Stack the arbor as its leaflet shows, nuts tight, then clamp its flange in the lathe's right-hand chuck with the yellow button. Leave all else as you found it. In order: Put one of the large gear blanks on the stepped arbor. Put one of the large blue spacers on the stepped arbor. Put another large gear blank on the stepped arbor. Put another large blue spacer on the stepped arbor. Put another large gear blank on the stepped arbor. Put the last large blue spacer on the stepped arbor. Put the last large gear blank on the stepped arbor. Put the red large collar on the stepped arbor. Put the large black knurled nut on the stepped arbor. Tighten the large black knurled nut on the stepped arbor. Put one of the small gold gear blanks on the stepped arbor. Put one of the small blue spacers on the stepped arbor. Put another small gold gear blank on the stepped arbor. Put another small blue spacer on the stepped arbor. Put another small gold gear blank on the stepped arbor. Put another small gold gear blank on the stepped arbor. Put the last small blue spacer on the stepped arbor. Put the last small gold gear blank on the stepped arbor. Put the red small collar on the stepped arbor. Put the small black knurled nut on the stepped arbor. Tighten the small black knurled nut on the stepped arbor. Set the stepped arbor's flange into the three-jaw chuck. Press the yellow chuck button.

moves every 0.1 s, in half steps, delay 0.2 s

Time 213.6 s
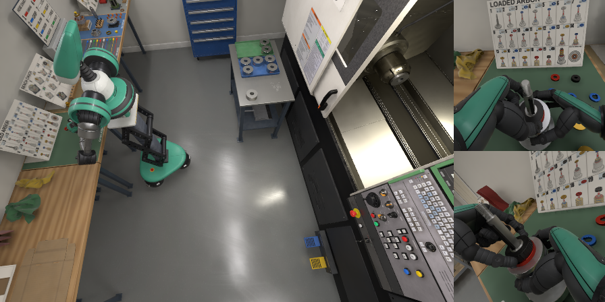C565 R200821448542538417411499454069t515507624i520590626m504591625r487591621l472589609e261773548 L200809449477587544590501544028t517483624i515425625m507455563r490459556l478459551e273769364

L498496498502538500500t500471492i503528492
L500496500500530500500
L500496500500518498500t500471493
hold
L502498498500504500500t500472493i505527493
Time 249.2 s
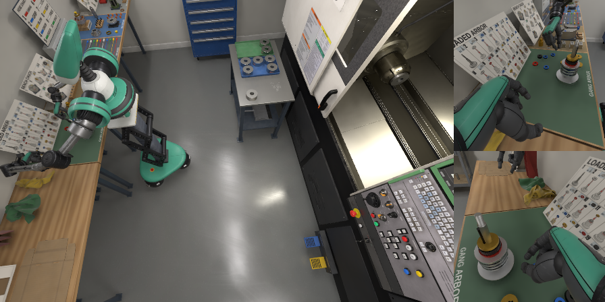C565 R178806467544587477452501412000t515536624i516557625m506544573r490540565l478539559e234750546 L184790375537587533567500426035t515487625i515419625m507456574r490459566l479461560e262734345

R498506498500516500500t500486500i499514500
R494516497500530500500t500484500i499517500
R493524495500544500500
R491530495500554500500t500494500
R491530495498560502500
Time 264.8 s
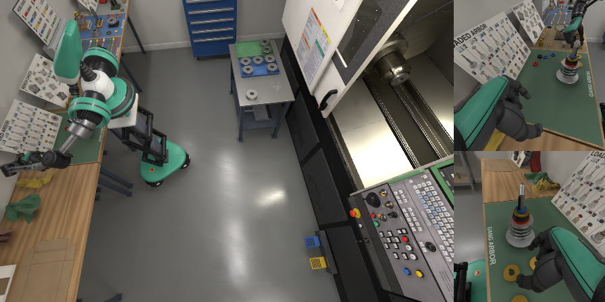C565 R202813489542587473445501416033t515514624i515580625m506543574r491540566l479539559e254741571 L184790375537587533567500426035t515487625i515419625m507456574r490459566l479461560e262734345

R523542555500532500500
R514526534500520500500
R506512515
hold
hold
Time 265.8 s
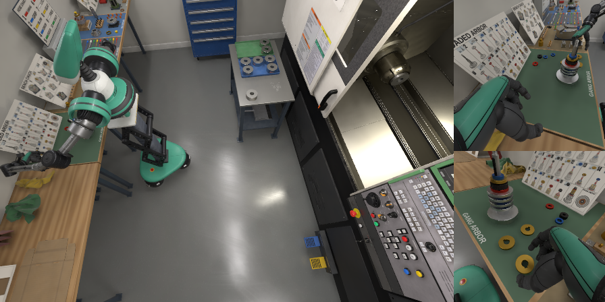C565 R208827504531587461421500439033t515514624i515580625m506543574r491540566l479539559e266738578 L184790375537587533567500426035t515487625i515419625m507456574r490459566l479461560e262734345

R500528496
R502514500
hold
hold
hold
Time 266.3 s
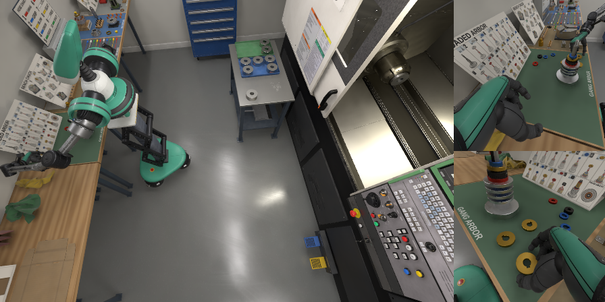C565 R207835502531587461421500439033t515514624i515580625m506543574r491540566l479539559e264743575 L184790375537587533567500426035t515487625i515419625m507456574r490459566l479461560e262734345

Rt500503500i500497500
Rt500505500i500495500
R500500500
Rt500504500i500495500
Rt500504500i500495500
Rt500504500
Rt500504500i500501500
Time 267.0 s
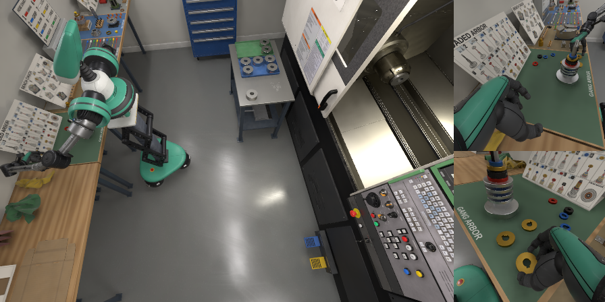C565 R207835502530587461421500439026t515518624i515575625m506543574r491540566l479539559e264743575 L184790375537587533567500426035t515487625i515419625m507456574r490459566l479461560e262734345

Rt500501500
Rt500505499i501494499m500500499r499500499
Rt500507499i501491499m500500497r499500497l500500497
Rt500506499
Rt500506499i500493499m500500497r500500497
Rt500506499i501493499m500500497r500500497l501500498
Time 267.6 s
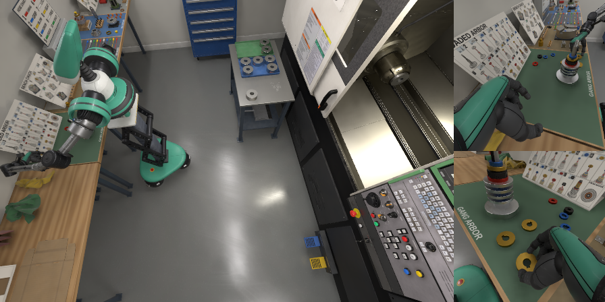C565 R207835502530587461421500439020t515523624i515572625m506543574r490540566l479539559e264743575 L184790375537587533567500426035t515487625i515419625m507456574r490459566l479461560e262734345

Rt500507498i501492498m500500497l501501498
Rt500509498i501491498m500500497r500500497l501501498
R500498500t500510498i501489498m500500497l500500498
R500484500t500511497i501488497r500501498l500500498
R498466498500502500500t501512497i501487497m500501498r500501498l500501498
R496442487500506500500t501508498i501492498m500501498r500501498
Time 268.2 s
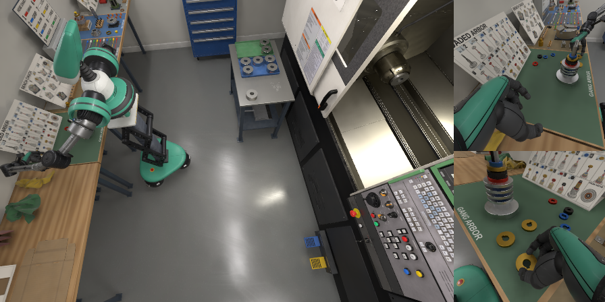C565 R207835502531587461421500439016t515525624i516569625m506543567r490540560l479540554e264743575 L184790375537587533567500426035t515487625i515419625m507456574r490459566l479461560e262734345

R495428475498512500500t501506499i501494499m500501498r500501498l500501498
R493428463498518500500t501508498i501492498m500501498r500501498
R490436454500522500500t501510498i501490497
R490438450498522500500t501513497i501487496m500500499r500501499
R490438448498522498500t501515496i501485496m500500499
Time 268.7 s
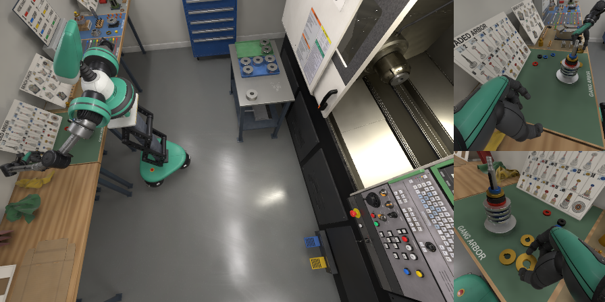C565 R206821498527587458416500446017t515525624i516568625m506545564r490542557l478541552e265735578 L184790375537587533567500426035t515487625i515419625m507456574r490459566l479461560e262734345

R492440449498524498500t501517495i502483495e504504500
R491436444498526500500r499501499e504518497
R489428440500530500500
R484420434500534500500
R482416431500536500500
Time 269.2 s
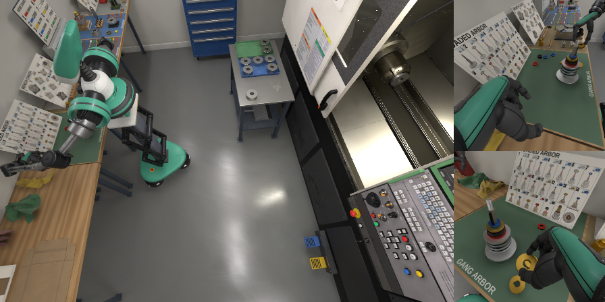C565 R203804483517587453406500467017t515525624i516568625m506545563r490543556l478541551e264733579 L184790375537587533567500426035t515487625i515419625m507456574r490459566l479461560e262734345

R484420434498534500500
R486424438498532500500
R489436446500526500500
R493454461500520500500
R497474475500512500500
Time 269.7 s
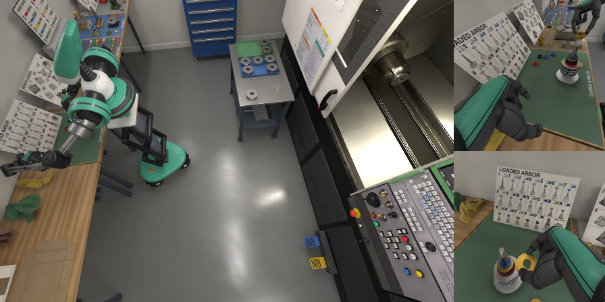C565 R199784466502586449400500496017t515525624i516568625m506545563r489543556l478541551e257743572 L184790375537587533567500426035t515487625i515419625m507456574r490459566l479461560e262734345

R499488490
hold
hold
hold
R500502484
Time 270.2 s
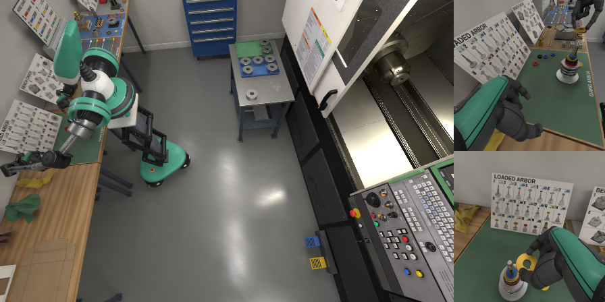C565 R198779462498586450400500503017t515525624i516568625m506545563r489543556l478541551e252748566 L184790375537587533567500426035t515487625i515419625m507456574r490459566l479461560e262734345

R500502466e477518471
R502502454e471522460
R500504454502500500500
R502512468
R502520486
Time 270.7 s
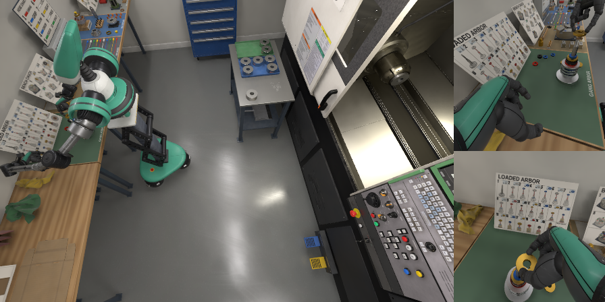C565 R198780455499586450400500503017t515525624i516568625m506545563r489543556l478541551e248751561 L184790375537587533567500426035t515487625i515419625m507456574r490459566l479461560e262734345

R500526498
R502526500
R502526500
R502522500
R500512500
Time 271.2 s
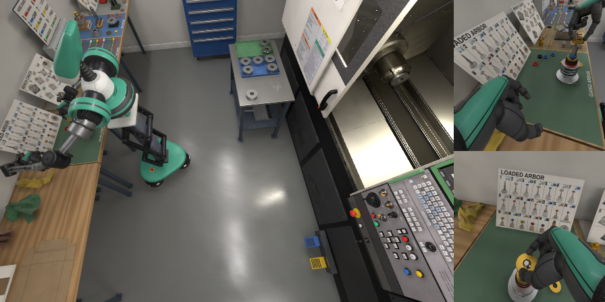C565 R198785452498587450400500503017t515525624i516568625m506545563r489543556l478541551e248755557 L184790375537587533567500426035t515487625i515419625m507456574r490459566l479461560e262734345

R500504500
hold
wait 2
R500502500
R500508500
R500510500
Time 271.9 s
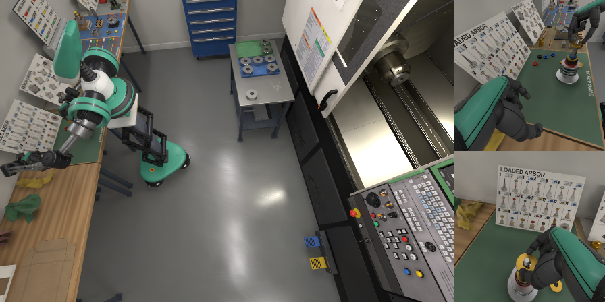C565 R198788452498587450400500503017t515525624i516568625m506545563r489543556l478541551e249756557 L184790375537587533567500426035t515487625i515419625m507456574r490459566l479461560e262734345

R500510502
R502512502
R502510502500498500500
R502510502
R502510502
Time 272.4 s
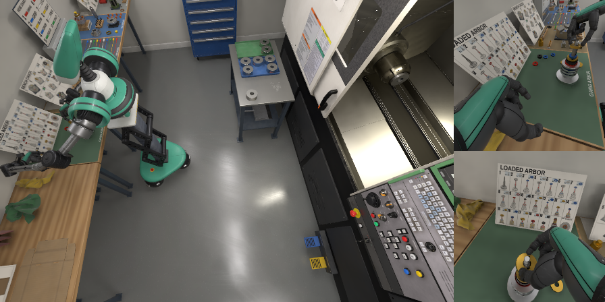C565 R198791452498587450400500503017t515525624i516568625m506545563r489543556l478541551e249757557 L184790375537587533567500426035t515487625i515419625m507456574r490459566l479461560e262734345

R502510502
R502510502
hold
hold
hold
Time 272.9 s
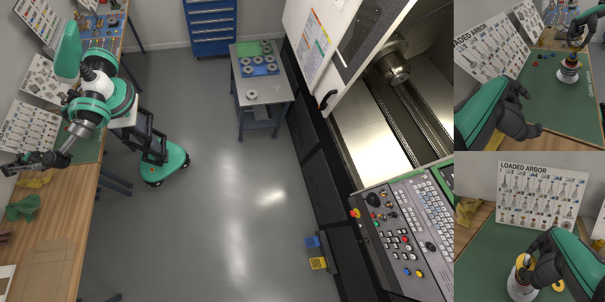C565 R198793452499587450400500502017t516525624i516568625m506545563r489543556l478541551e250757557 L184790375537587533567500426035t515487625i515419625m507456574r490459566l479461560e262734345

R502514502
R504528502
R504534502498502498500
R504530502
R504520502500500500500
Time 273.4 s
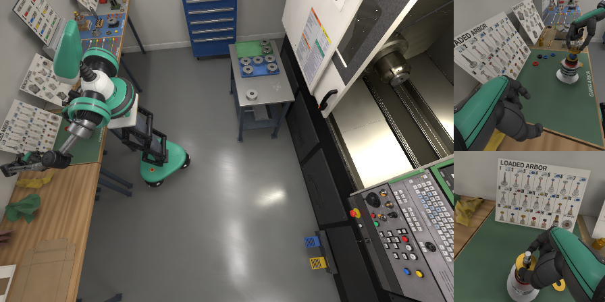C565 R198796452499587450400500502017t516525624i516569625m506545563r489543556l478541551e251758557 L184790375537587533567500426035t515487625i515419625m507456574r490459566l479461560e262734345

hold
hold
R502498500500500500500
hold
hold
hold
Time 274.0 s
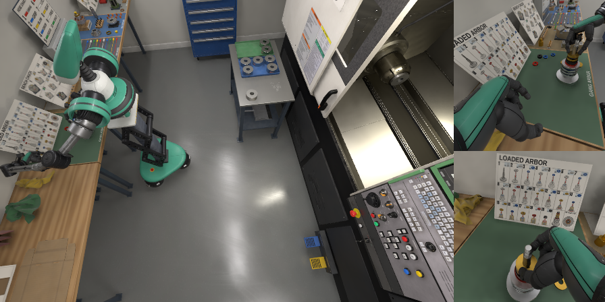C565 R198800452498586450400500503016t516526624i516569625m506545563r489543556l478541551e252760556 L184790375537587533567500426035t515487625i515419625m507456574r490459566l479461560e262734345

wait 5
Rt501514497i502485496m500500501r500500501l500500501
Rt500505499i500494498m500499505r500500503l501499503
Rt499495501i499504500m500498510r501498508l501497505
Rt499492500i499507500m500499509r500498508l500499504
Rt499491500i499507500m500500506r500498506l500499503
Rt500495500r500499503
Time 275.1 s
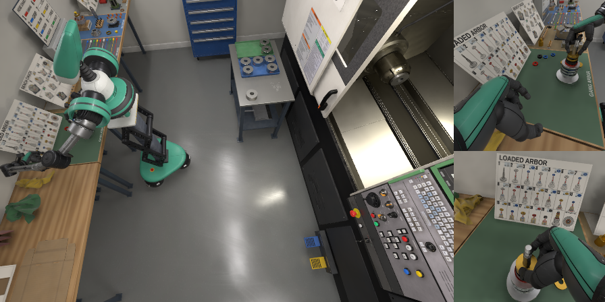C565 R198800452499586450400500503017t516525624i515570625m506543570r490541561l479539555e252760556 L184790375537587533567500426035t515487625i515419625m507456574r490459566l479461560e262734345

R498500500i500501500m500500502l501500502
Rm500500501r500500501
Rl501500502
Rl500500502
R501492504
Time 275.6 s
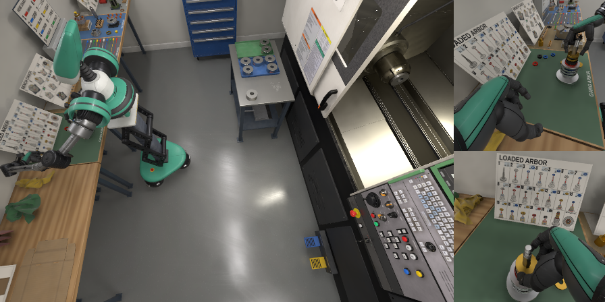C565 R198800452499586450400500503027t515518624i515576625m506544574r490540566l479539558e252760556 L184790375537587533567500426035t515487625i515419625m507456574r490459566l479461560e262734345

R503482508
R503478525
R502482547
R496494566500496498500
R486506577500488498500
R470526579500478500500
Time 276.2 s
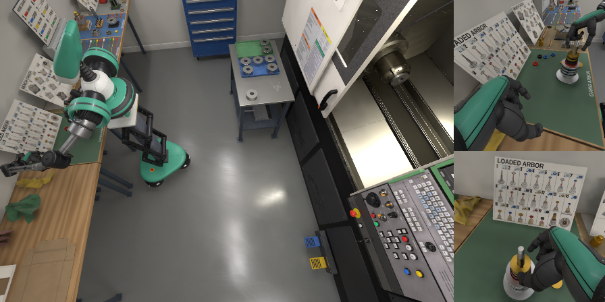C565 R198797457498586450400500503027t515518624i515576625m506544574r490540566l478539559e254756561 L184790375537587533567500426035t515487625i515419625m507456574r490459566l479461560e262734345

R452546575500468500500
R445556568500464500500
R444554559500466500500
R449552556500468502500
R451550552500470502500
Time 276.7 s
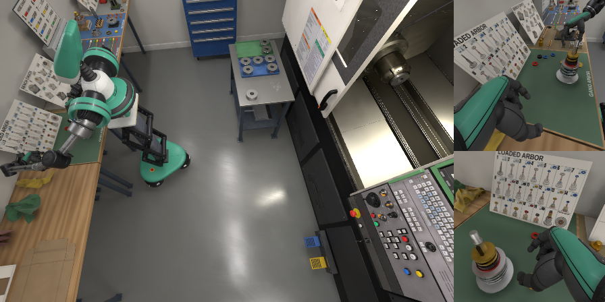C565 R190804476510586451402501482027t515518624i515576625m506544574r490540566l478539559e257743572 L184790375537587533567500426035t515487625i515419625m507456574r490459566l479461560e262734345

R451548552502472502500
R451546552502472500500e481534471
R451550554502468500500e481554457
R455552551500468500500e476552449
R465540540500474502500
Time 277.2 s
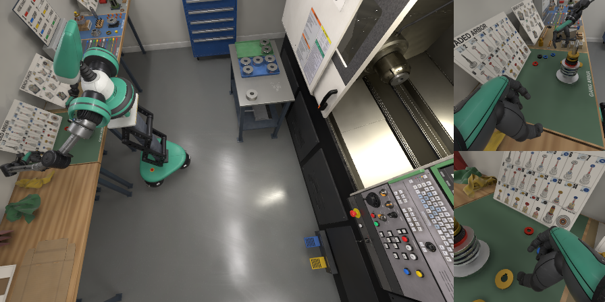C565 R179816488521587455409501458027t515518624i515576625m506544574r490540566l478539559e251744568 L184790375537587533567500426035t515487625i515419625m507456574r490459566l479461560e262734345

R476526527500482502500
R490512513
hold
R502500500
hold
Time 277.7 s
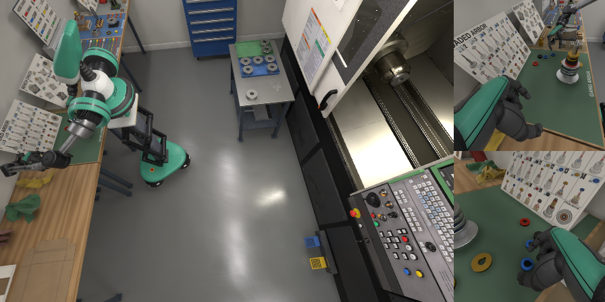C565 R170826499531586460421500439027t515518624i515576625m506544574r490540566l478539559e246752557 L184790375537587533567500426035t515487625i515419625m507456574r490459566l479461560e262734345

R498504500t500503500i500497500
R495512495t500506500i500495500m500500499
R491522491t500501500i500500501m499500500
R487534488502500500500t500503500i500497500m499500500
R487538488t500499500i499500500m500500501
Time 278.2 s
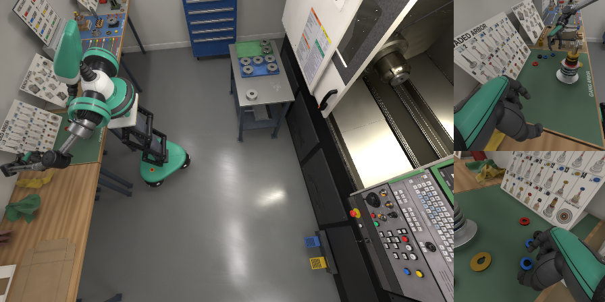C565 R169827498531586460421500439024t515520624i515574625m506544574r490540566l478539559e246753557 L184790375537587533567500426035t515487625i515419625m507456574r490459566l479461560e262734345

R493534493i500499499
R498524498
hold
hold
R502500502
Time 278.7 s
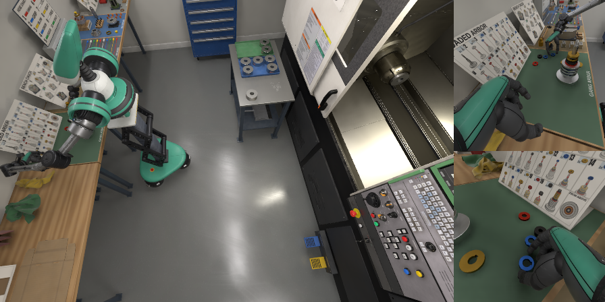C565 R167835496531587461421500439022t515521624i515573625m506543574r490540566l478539559e243757549 L184790375537587533567500426035t515487625i515419625m507456574r490459566l479461560e262734345

hold
R500500500t500504500i500498500
Rt500505500i500496500
hold
Rt500504500i500497500
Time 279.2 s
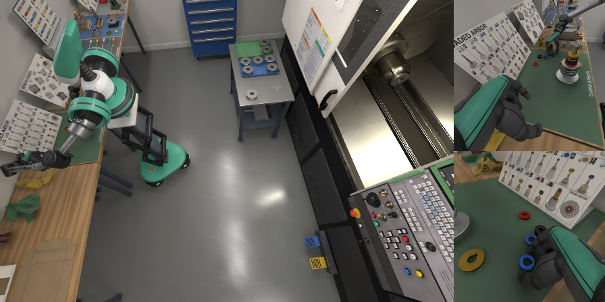C565 R167835496530587461421500439022t515521624i515573625m506543575r490540566l478539559e243758549 L184790375537587533567500426035t515487625i515419625m507456574r490459566l479461560e262734345

Rt500504500i500497500
Ri500497500
Rt500501500i500499500
Rt500507498i501493498m500500498r500500498l501500499
Rt501514496i502487497m500500497r500500497l501500497
Rt501517495i502484496m500500497
Rt500510497i500491498m500500497r500500497
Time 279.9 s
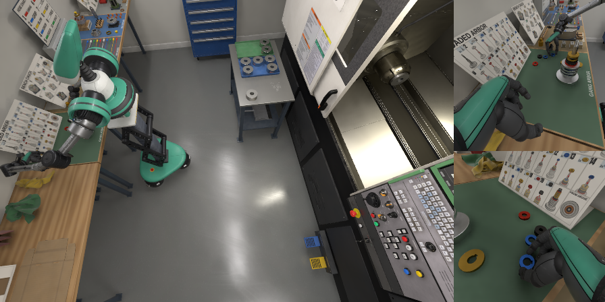C565 R167835496530587461421500439015t515527625i515569625m506543574r490540566l478539559e243758549 L184790375537587533567500426035t515487625i515419625m507456574r490459566l479461560e262734345

Rt500508498i500493498m500500497r500500497l500500498
Rt500509498i501492498m500500497l500500498
Rt500511497i501491497m500500497r500500497l500501498
Rt500512496i501490497m500500497l501501498
R500498500t500513496i501488496m500500497r500501498l501501498
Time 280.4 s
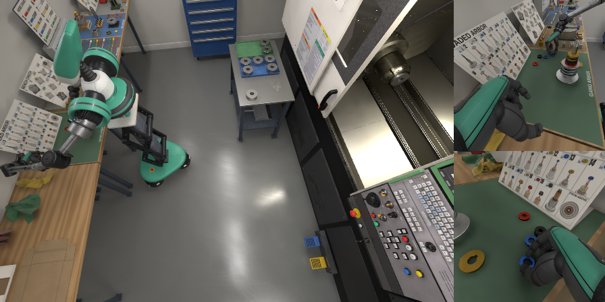C565 R167835496530587461421500439006t516532623i516563624m506544569r490540561l479540555e243757549 L184790375537587533567500426035t515487625i515419625m507456574r490459566l479461560e262734345

R500482502500502500500
R500464502500506500500t501515495i502486495m500501497r500501498l500501498
R500458502500514500500t501511496i502490497
R502464502500528500500t501505499i501496499m500501498r500501498
R503482504500544500500t500504499i500497499l500501499e526470552
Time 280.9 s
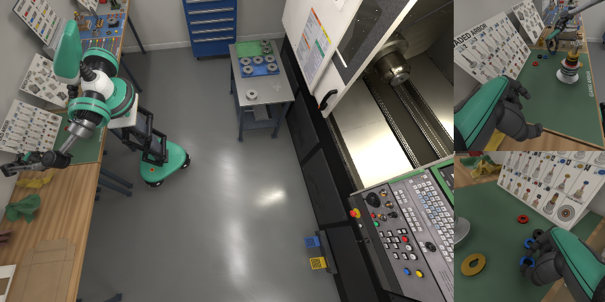C565 R167831496530587460420500441006t515532623i516563624m507544565r490541559l479541553e244756552 L184790375537587533567500426035t515487625i515419625m507456574r490459566l479461560e262734345

R505494505500552500500r499501499
R504500502498546500500t500505499i500495499r499501499
R504498499498538502500t501507498i501493498
R504500499498534500500t501508498r500501499e508486513
R504500497498534500500t501503499i501497499m500500499
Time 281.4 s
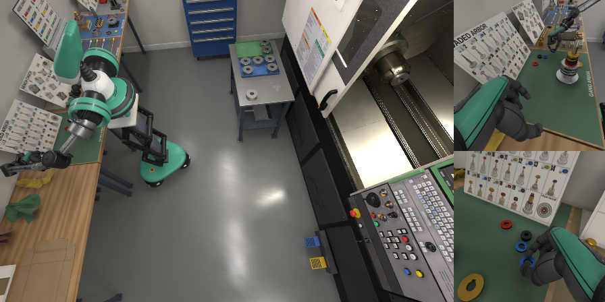C565 R167827497513587452403501475006t515533623i515563624m507545563r490542556l478542551e249748563 L184790375537587533567500426035t515487625i515419625m507456574r490459566l479461560e262734345

R506502499498536500500e538536503
R504502500498540500500
R503502504500544500500t500506498i500495499
R501502504500550500500t501508498i501493498
R501504504500554500500t500510497i501491497
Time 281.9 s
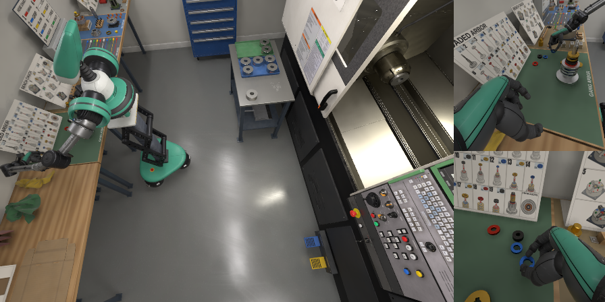C565 R168828497497587450400501508006t516533623i516563624m507545562r490543556l478542551e256752565 L184790375537587533567500426035t515487625i515419625m507456574r490459566l479461560e262734345

R501502504500548500500t501511496i502489496
R500502502502536500500t501513495i502487495
R500510502t501514495i502486495
R500518500500506500500
R502526500t501509497i501492497
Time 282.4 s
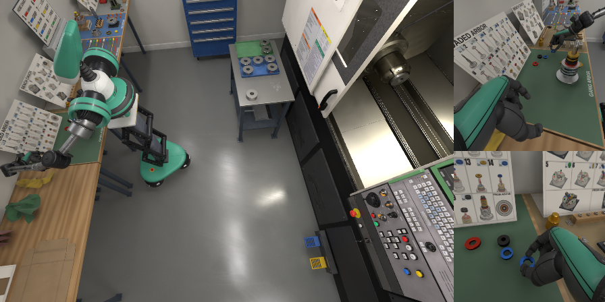C565 R167828498478587455410500544006t515533623i516563624m507545562r490543556l478542551e266765560 L184790375537587533567500426035t515487625i515419625m507456574r490459566l479461560e262734345

R502528498t500503499i500497499
R502526498
R500522500
R500512500
hold
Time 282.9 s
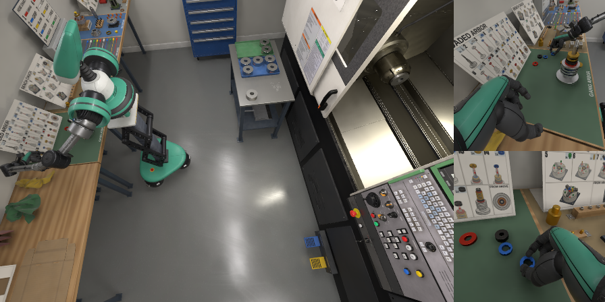C565 R167835498478586455411500545007t515532623i516563624m507545562r490543556l478542551e267768557 L184790375537587533567500426035t515487625i515419625m507456574r490459566l479461560e262734345

Rt500506499i501495499
Rt500508498i501493498
R500500500500500500500t500510497i501491497
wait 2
Ri501491498
hold
R500500500
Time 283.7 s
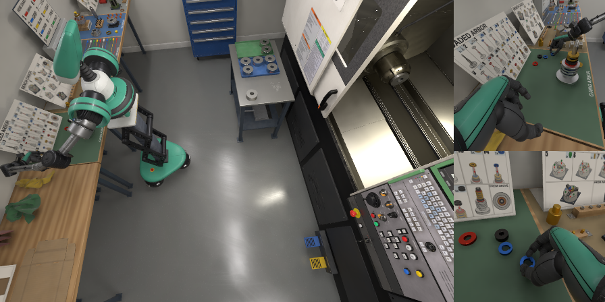C565 R167835498477586455411500545006t516533623i516563624m507545562r490543556l478542551e267769556 L184790375537587533567500426035t515487625i515419625m507456574r490459566l479461560e262734345

R500500500
hold
hold
Rt501507498i502492498m500500501r500500501
Rt500500499i500499499m500500502r500499504l501498503
Rt500491501i500507501m500499507r500498509l501496505
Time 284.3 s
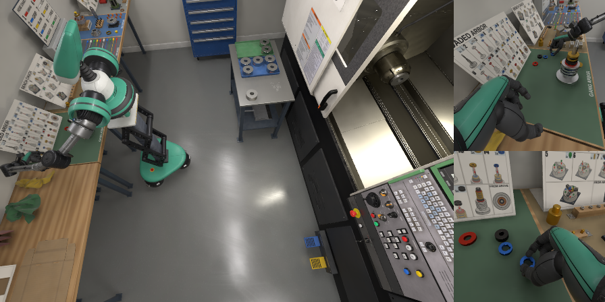C565 R167835498477586455411500545006t515533623i516563624m507545562r490543556l478542551e267769556 L184790375537587533567500426035t515487625i515419625m507456574r490459566l479461560e262734345

Rt500488501i499509501m500497509r500499506l501498507
Rt499487501i499511501m500499509l500499505
Rt499493501i499505500m500500506r500500502
Rt500498500i500501500r500500502l500500502
hold
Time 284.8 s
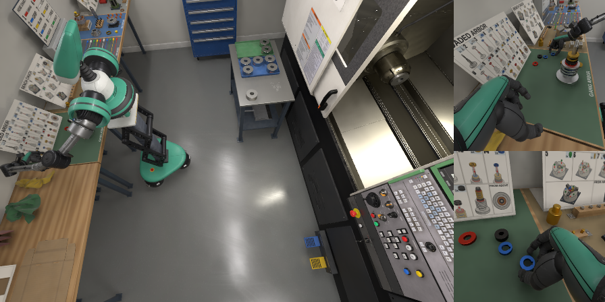C565 R167835498477586455411500545022t515521624i515573625m507543572r490541563l479539558e267769556 L184790375537587533567500426035t515487625i515419625m507456574r490459566l479461560e262734345

Rt500501500r500500502
Rr500499501
R500492500
R500480500
R500468502502498498500
R502460502502490498500
R502466502500480500500
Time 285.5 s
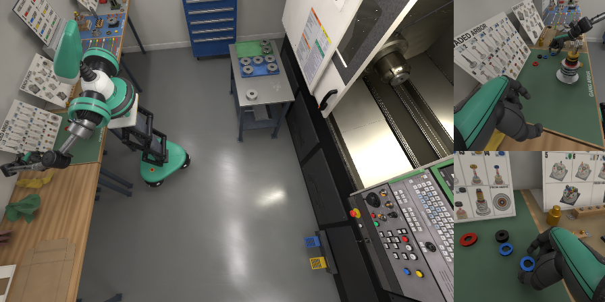C565 R167834498477586455411500545022t515521624i515573625m507543574r490540566l479539560e267768557 L184790375537587533567500426035t515487625i515419625m507456574r490459566l479461560e262734345

R502480502500466500500
R502490502500454500500
R501494504500446500500
R501496504498446500500
R501494506498454500500
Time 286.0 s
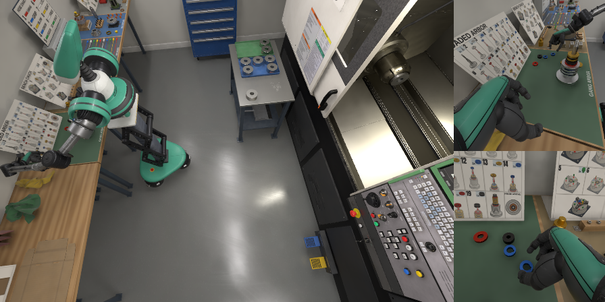C565 R168827498489587452403500524022t515521624i515573625m507543574r490540566l479539560e263759564 L184790375537587533567500426035t515487625i515419625m507456574r490459566l479461560e262734345

R499494508500462500500e463454507
R499496506502470500500e480482499
R500498504500476500500
R502498500500486500500
hold
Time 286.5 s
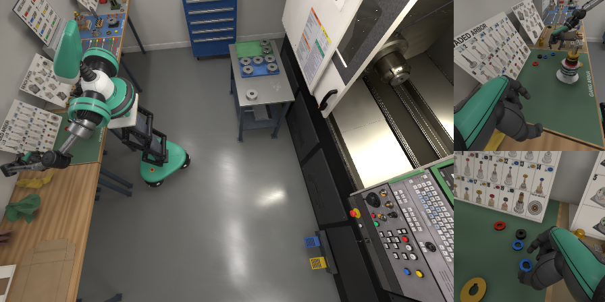C565 R169826499508587451401501486022t515521624i515573625m507543574r490540566l479539560e253747567 L184790375537587533567500426035t515487625i515419625m507456574r490459566l479461560e262734345

hold
hold
R496510500498500500500
R490522497
R488534497498498502500
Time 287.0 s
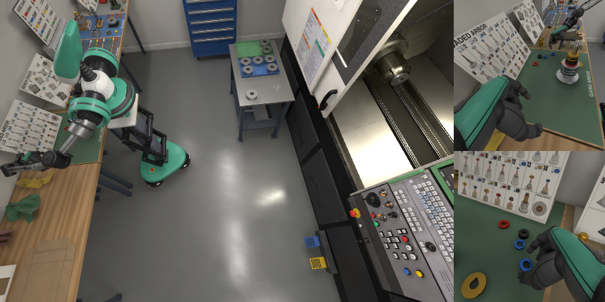C565 R170826499511587452402501479022t515521624i515573625m507543574r490540566l479539560e253747567 L184790375537587533567500426035t515487625i515419625m507456574r490459566l479461560e262734345

R488536497
R494534497
R498526498
R500512500
hold
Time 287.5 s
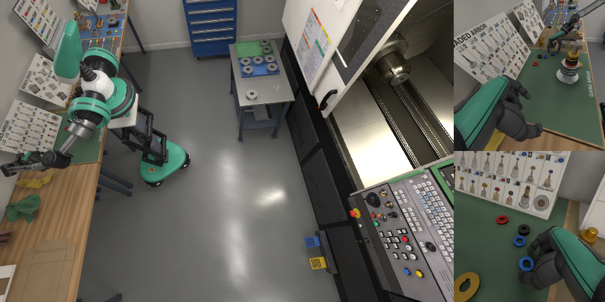C565 R167834498511586451402500478022t515521624i515573625m507543574r490540566l479539560e251753562 L184790375537587533567500426035t515487625i515419625m507456574r490459566l479461560e262734345

hold
Rt500503500i500497500
R500500500t500505500i500495500
hold
Rt500504500i500495500
Rt500504500i500495500
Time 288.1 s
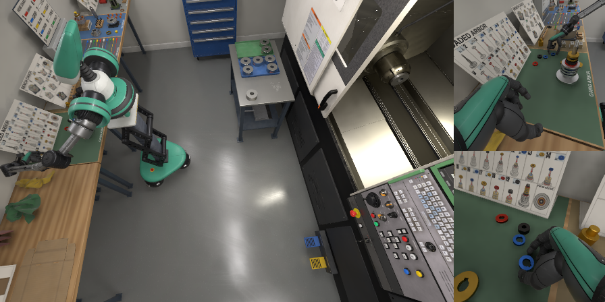C565 R167835498511586451402500478019t515523624i515570625m507543574r490540566l479539560e251754561 L184790375537587533567500426035t515487625i515419625m507456574r490459566l479461560e262734345

Rt500504500i500495500
Rt500503499i500497499
Rt501506498i501493498m500500498r500500498l500500498
Rt500506498m500500497r500500497
Rt500507499i501492499l500500497
